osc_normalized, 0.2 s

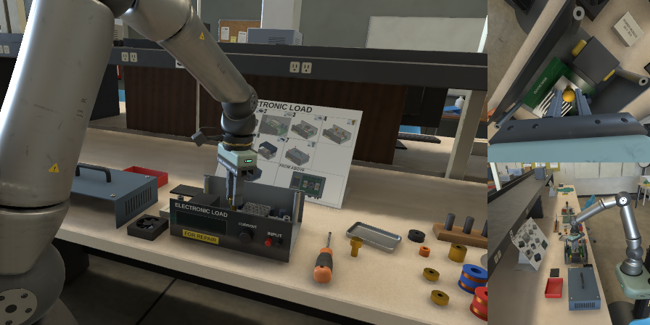R 456 -147 85, 0 0 -100, 72 70 0, 24. Base. Camera -194 -362 388, 91 28 -30, 31 -95 6

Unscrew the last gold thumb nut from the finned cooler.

[0.000, 0.000, 0.000, 0.000, 0.000, 0.000, 0.30, 0.000, 0.000, 0.000]
